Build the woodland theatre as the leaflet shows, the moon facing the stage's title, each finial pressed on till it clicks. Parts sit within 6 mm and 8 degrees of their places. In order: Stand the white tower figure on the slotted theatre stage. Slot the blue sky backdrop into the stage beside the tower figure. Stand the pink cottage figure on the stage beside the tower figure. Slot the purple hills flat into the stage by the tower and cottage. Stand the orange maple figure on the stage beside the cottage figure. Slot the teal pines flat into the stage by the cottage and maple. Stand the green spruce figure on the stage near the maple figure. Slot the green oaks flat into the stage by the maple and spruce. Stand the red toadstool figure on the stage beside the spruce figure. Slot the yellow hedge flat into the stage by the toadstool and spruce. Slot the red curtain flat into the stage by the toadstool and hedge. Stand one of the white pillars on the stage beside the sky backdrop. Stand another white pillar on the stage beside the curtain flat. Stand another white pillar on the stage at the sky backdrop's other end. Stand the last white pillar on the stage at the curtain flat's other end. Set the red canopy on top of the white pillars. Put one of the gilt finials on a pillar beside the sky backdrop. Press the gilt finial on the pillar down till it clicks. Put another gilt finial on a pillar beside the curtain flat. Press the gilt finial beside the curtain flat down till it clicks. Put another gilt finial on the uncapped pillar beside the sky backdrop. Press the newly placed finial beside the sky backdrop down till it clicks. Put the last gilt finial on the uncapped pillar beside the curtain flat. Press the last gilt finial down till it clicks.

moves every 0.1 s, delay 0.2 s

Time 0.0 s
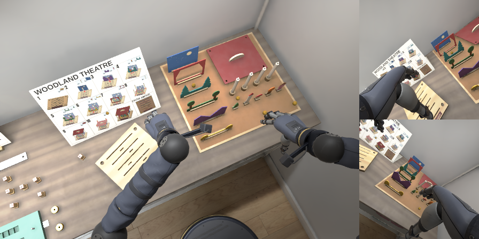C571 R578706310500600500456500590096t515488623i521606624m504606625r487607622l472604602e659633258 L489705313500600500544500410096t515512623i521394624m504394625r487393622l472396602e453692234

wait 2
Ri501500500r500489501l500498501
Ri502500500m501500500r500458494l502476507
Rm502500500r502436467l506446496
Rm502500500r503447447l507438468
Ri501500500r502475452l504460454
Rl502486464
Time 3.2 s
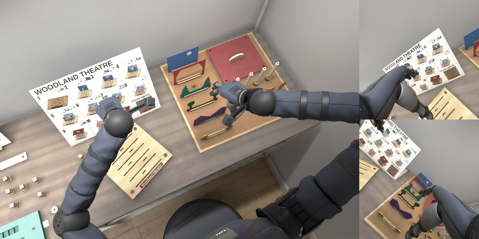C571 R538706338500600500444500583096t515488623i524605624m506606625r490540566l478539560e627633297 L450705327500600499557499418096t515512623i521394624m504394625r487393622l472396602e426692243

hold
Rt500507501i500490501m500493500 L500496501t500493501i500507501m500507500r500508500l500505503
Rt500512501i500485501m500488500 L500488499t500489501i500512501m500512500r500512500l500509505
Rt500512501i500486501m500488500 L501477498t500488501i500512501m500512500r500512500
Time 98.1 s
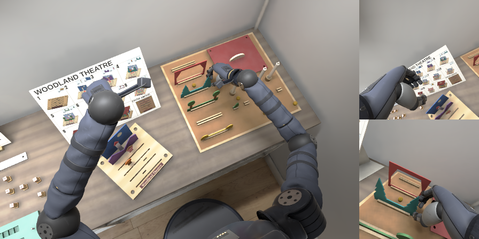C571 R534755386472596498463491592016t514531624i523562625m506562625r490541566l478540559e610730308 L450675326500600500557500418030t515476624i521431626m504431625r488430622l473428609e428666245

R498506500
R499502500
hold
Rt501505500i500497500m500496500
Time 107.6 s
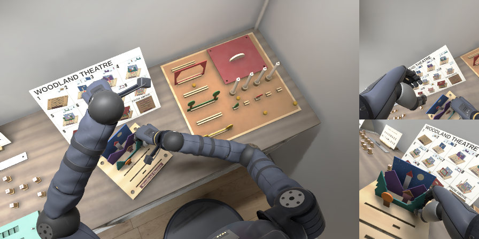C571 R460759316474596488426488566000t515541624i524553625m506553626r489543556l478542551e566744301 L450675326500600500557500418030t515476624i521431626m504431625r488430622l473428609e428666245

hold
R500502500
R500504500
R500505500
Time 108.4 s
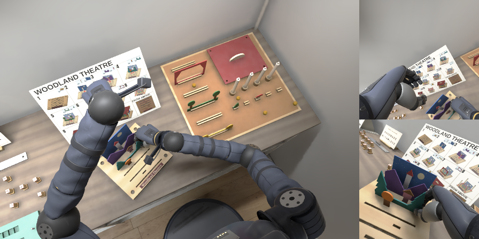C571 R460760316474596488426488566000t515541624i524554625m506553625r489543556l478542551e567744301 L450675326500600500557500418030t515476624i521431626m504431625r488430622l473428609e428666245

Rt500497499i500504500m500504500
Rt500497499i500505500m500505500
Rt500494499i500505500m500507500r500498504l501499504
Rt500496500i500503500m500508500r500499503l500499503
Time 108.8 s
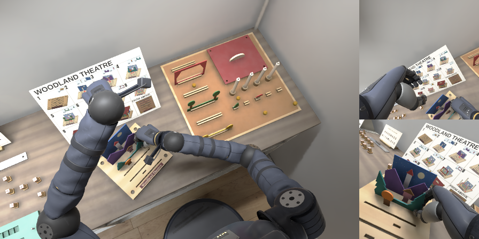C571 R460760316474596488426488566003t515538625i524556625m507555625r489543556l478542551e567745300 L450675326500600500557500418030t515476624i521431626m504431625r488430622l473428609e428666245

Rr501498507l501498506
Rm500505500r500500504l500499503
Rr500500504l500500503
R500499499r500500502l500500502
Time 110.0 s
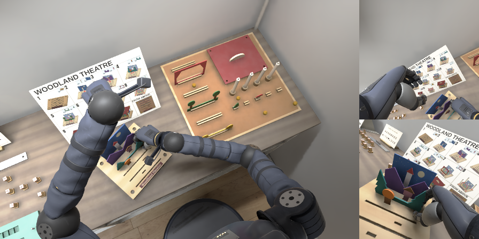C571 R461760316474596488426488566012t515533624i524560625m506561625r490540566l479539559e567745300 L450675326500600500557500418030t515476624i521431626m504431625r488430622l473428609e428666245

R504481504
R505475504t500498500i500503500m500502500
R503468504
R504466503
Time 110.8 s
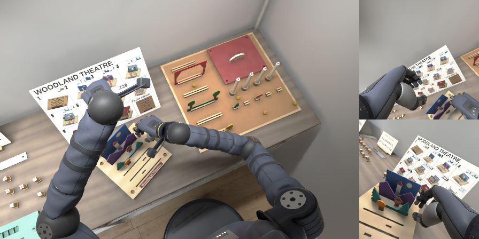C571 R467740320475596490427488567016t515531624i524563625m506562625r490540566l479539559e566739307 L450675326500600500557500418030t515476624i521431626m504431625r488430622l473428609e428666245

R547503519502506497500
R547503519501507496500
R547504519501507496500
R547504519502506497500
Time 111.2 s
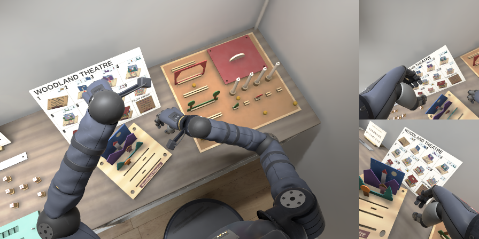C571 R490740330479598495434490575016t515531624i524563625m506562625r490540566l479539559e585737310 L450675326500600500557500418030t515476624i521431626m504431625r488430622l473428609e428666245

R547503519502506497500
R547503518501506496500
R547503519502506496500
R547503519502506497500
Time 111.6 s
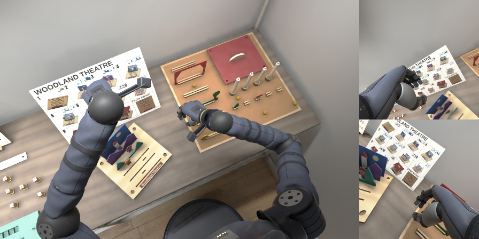C571 R508741337483599498440491580016t515531624i524563625m506562625r490540566l479539559e600734309 L450675326500600500557500418030t515476624i521431626m504431625r488430622l473428609e428666245

R547503519502507497500
R547503519502507496500
R547504519501506496500
R547504519501506497500
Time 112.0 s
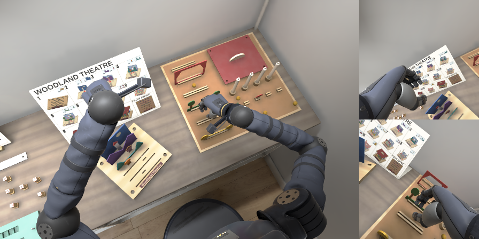C571 R532743347489599503449491586016t515531624i524563625m506562625r490540566l479539559e623725303 L450675326500600500557500418030t515476624i521431626m504431625r488430622l473428609e428666245

R547503519502507497500
R546504519502507496500
R541509517502505496500
R533514513501504497500
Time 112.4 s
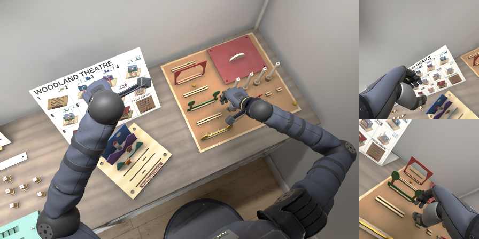C571 R553744356494600506457491590016t515531624i524563625m506562625r490540566l479539559e638713296 L450675326500600500557500418030t515476624i521431626m504431625r488430622l473428609e428666245

R520515507501503499500e507499489
R507514503
R501508501
hold
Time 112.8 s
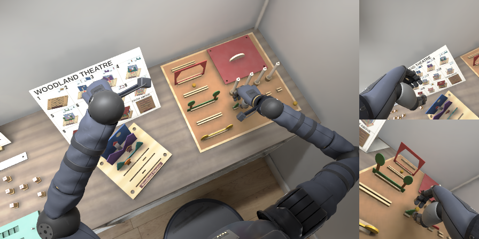C571 R562750360496600508461491591016t515531624i524563625m506562625r490540566l479539559e642712291 L450675326500600500557500418030t515476624i521431626m504431625r488430622l473428609e428666245

hold
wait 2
R500506500
R499512500
R499516501499500499500
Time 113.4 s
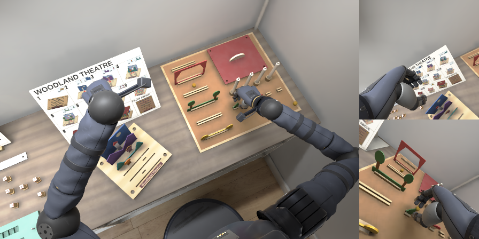C571 R562751360496600508461491591016t515531624i524563625m506562625r490540566l479539559e642713290 L450675326500600500557500418030t515476624i521431626m504431625r488430622l473428609e428666245

R500518501
R500516501
R499513501
hold
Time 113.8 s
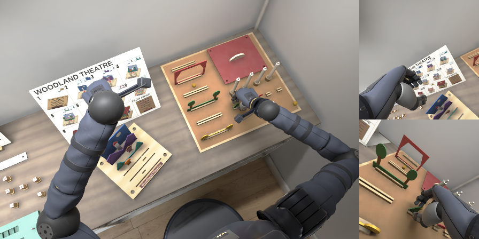C571 R562758360497600507461492592016t515531624i524563625m506562625r490540566l479539559e641715290 L450675326500600500557500418030t515476624i521431626m504431625r488430622l473428609e428666245

R500502500
hold
Rt500505500i500496500m500496500
hold
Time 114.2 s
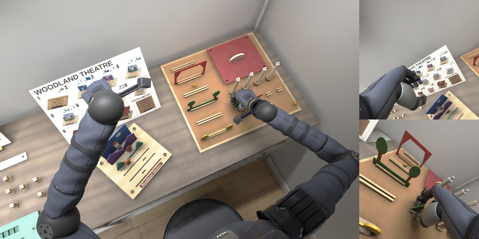C571 R562761360497600507461492592016t515531624i524563625m506562625r490540566l479539559e640717289 L450675326500600500557500418030t515476624i521431626m504431625r488430622l473428609e428666245

Rt500505500i500496500m500496500
Rt500505500i500496500m500496500
Rt500504500i500496500m500496500
Rt500504500i500496500m500496500
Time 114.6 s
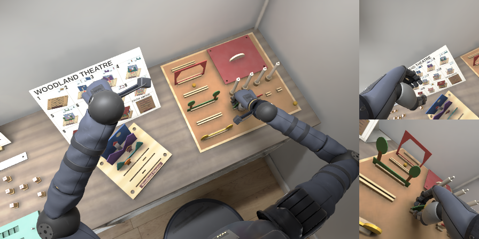C571 R562761360497600507461492592008t515536624i524559625m506558625r490540566l479539559e640717289 L450675326500600500557500418030t515476624i521431626m504431625r488430622l473428609e428666245

Rt500505500i500495500m500495500
Rt500501500i500495500m500495500
Rt500502499i500499500m500499500
Rt501508497i499498499m500498498r500500499
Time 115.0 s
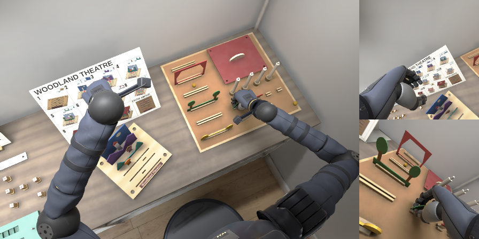C571 R562761360497600507461492592000t515539625i524555626m506554626r490540566l479539559e640717289 L450675326500600500557500418030t515476624i521431626m504431625r488430622l473428609e428666245

Rt501515495i498497498m499496497r500500497l500500497
Rt502516494i498494497m499494496
Rr500500497l501500497
Rm500493497r500500497l501501498
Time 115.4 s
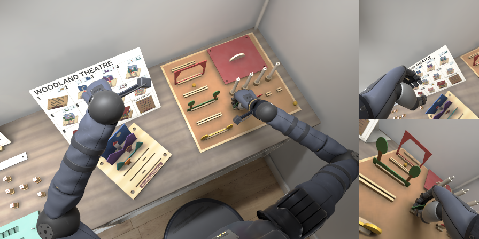C571 R562761360497600507461492592000t515541624i524555625m506554625r490540564l479539558e640717289 L450675326500600500557500418030t515476624i521431626m504431625r488430622l473428609e428666245

R500497500t501514495l501501498
R500493500r500500497l500500498
R500490500r500500497l500500498
R500489500
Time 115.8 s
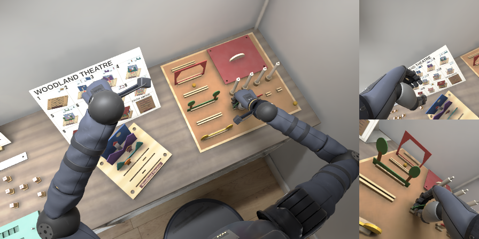C571 R562760360497600507461492592000t515541624i523555625m507554625r490540561l479540555e640717289 L450675326500600500557500418030t515476624i521431626m504431625r488430622l473428609e428666245

R500491500r500501497l500501498
hold
hold
Rm499493496r500501499l500501499
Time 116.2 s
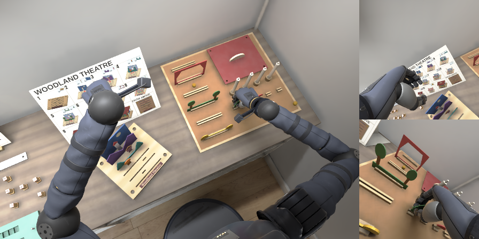C571 R562757360497600507461492592000t515541624i524555625m507554625r490541558l478541552e641715290 L450675326500600500557500418030t515476624i521431626m504431625r488430622l473428609e428666245

hold
R499496499
R498490499r499501499
R491486494500499500500
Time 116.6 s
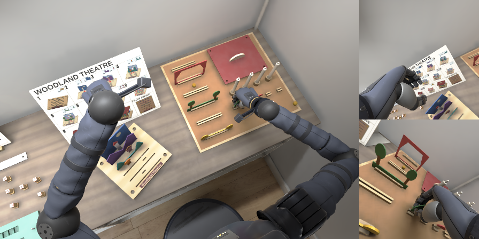C571 R562756360497600507461492592000t515541624i524555625m506554625r490541557l478542551e641715291 L450675326500600500557500418030t515476624i521431626m504431625r488430622l473428609e428666245

R477487485500497500500
R465491478500495500500
R458497473500494500500
R455501471500493500500
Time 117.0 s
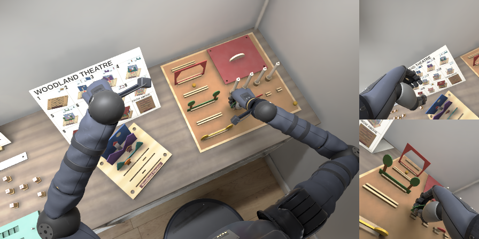C571 R555751356497600507458492590000t515541624i524555625m506554625r490542556l478542551e640714293 L450675326500600500557500418030t515476624i521431626m504431625r488430622l473428609e428666245

R454502471500493501500
R454502471500493500500
R454502470499493500500
R454502470499493500500
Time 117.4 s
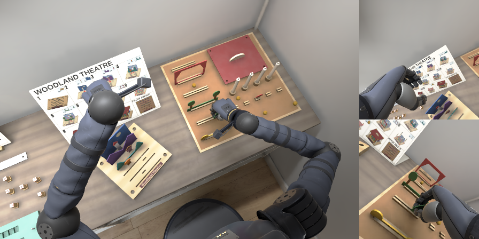C571 R535752343496600507449492586000t515541624i524555625m506554625r490542556l478542551e628725298 L450675326500600500557500418030t515476624i521431626m504431625r488430622l473428609e428666245

R455502471500493500500
R455502471500493500500
R455503471500493500500
R455502470500493500500
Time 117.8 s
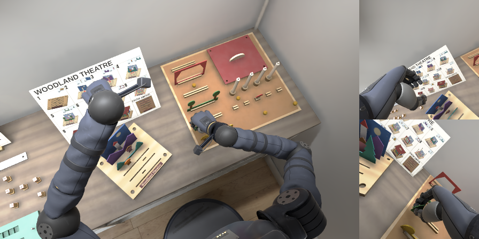C571 R515753330496600506440492580000t515541624i524555625m506554625r490542556l478542551e609737302 L450675326500600500557500418030t515476624i521431626m504431625r488430622l473428609e428666245

R455502470500494501500
R455502471500494501500
R455502471500493500500
R455502471500493500500e456503497
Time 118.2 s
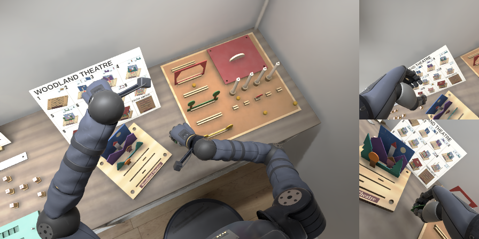C571 R495754317495600506433492573000t515541624i524555625m506554625r490542556l478542551e589744302 L450675326500600500557500418030t515476624i521431626m504431625r488430622l473428609e428666245

R455502471500493500500e458501495
R458502474499494500500e461500493
R464503480499495500500
R473504490500496501500
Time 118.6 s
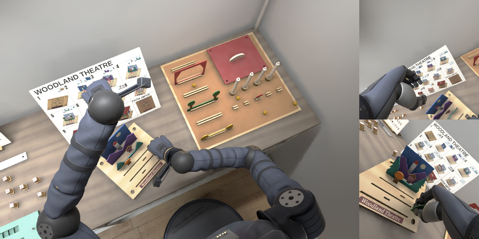C571 R473755303495600505425493565000t515541624i524555625m506554625r490542556l478542551e565746299 L450675326500600500557500418030t515476624i521431626m504431625r488430622l473428609e428666245

R482505500
R491504504
R497501503
R500500501
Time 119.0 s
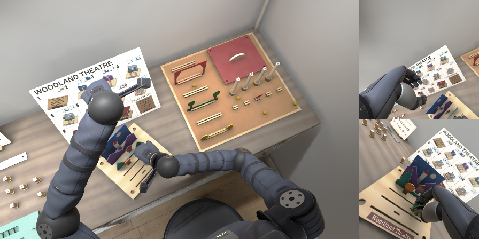C571 R465757301495600505422493562000t515541624i524555625m506554625r490542556l478542551e558745297 L450675326500600500557500418030t515476624i521431626m504431625r488430622l473428609e428666245

hold
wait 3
R500500500
hold
hold
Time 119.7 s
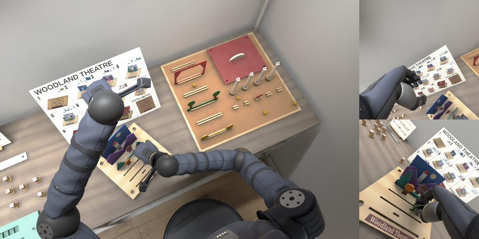C571 R464757301494600505422493563000t515541624i524555625m506554625r490542556l478542551e558745297 L450675326500600500557500418030t515476624i521431626m504431625r488430622l473428609e428666245

R499501500
R498502500499499500500
R498503501499498500500
R499503501500498501500
R500502501
R500502501
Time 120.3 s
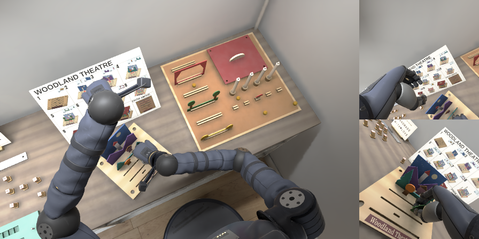C571 R463758302494600504421493561000t515541624i524555625m506554625r490542556l478542551e558745297 L450675326500600500557500418030t515476624i521431626m504431625r488430622l473428609e428666245

R500502501
R500502501
R499502501
hold
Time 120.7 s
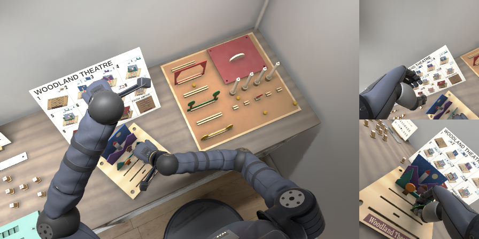C571 R463759302493600504421492561000t515541624i524555625m506554625r490542556l478542551e559745297 L450675326500600500557500418030t515476624i521431626m504431625r488430622l473428609e428666245

R500501500
R500502500
R500503499
hold
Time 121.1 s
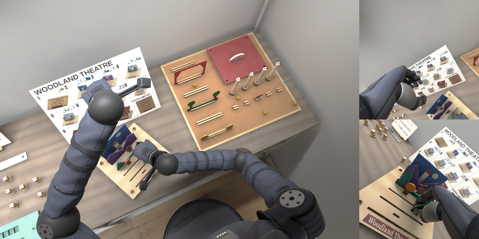C571 R463760302493600504421492561000t515541624i523555625m506554625r490542556l478542551e559746297 L450675326500600500557500418030t515476624i521431626m504431625r488430622l473428609e428666245

hold
Rt500513496r500501500
R501500500
hold
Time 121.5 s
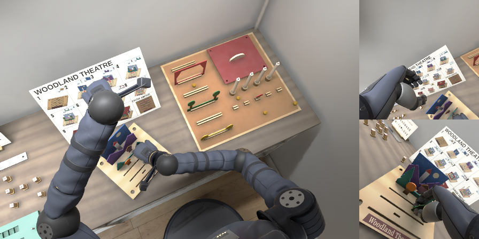C571 R463760302493600504421492561000t515541624i523555625m506554625r490542556l478542551e559746297 L450675326500600500557500418030t515476624i521431626m504431625r488430622l473428609e428666245

R500500500
hold
hold
R500502500
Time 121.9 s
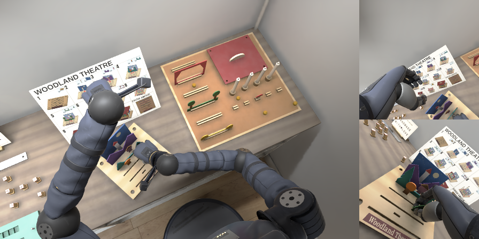C571 R463760302493600504421492561000t515541625i523555625m506554625r490543556l478542551e560746297 L450675326500600500557500418030t515476624i521431626m504431625r488430622l473428609e428666245

R500504500
R500504500
R500503500t501510496i499495498m500495497
Rt500503499i500498499m500498499
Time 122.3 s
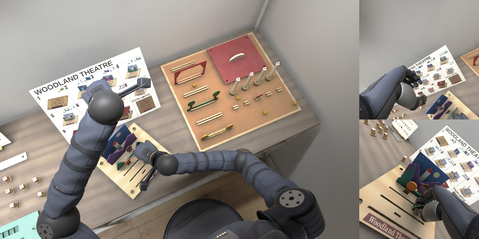C571 R463761302493600504421492561000t515541625i523555625m506554625r490543556l478542551e560746297 L450675326500600500557500418030t515476624i521431626m504431625r488430622l473428609e428666245

Rt500499500i500501500m500501500
Rt500498500i500502500m500502500
Rt500497500i500504500m500504500
Rt500496500i500505500m500504500
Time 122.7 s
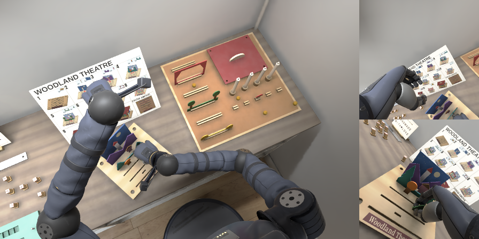C571 R463762302493600504421492561001t515539625i524556625m506555625r490543556l478542551e560746296 L450675326500600500557500418030t515476624i521431626m504431625r488430622l473428609e428666245

Rt500494500m500504500r500499502l501498502
Ri500502500r500498506l500499503
Rr500499504l501498506
Rr500499503
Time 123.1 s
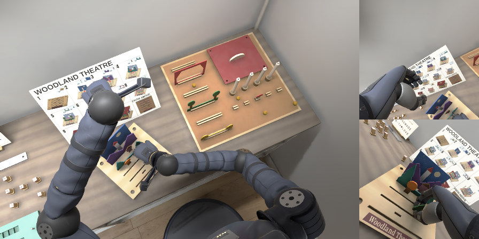C571 R463762302493600504421492561010t515535625i524560625m506559625r490542557l478541552e560746296 L450675326500600500557500418030t515476624i521431626m504431625r488430622l473428609e428666245

Rr500500502l500500503
R501500499l500500502
R502500498r500500502l500500502
Rr500500502
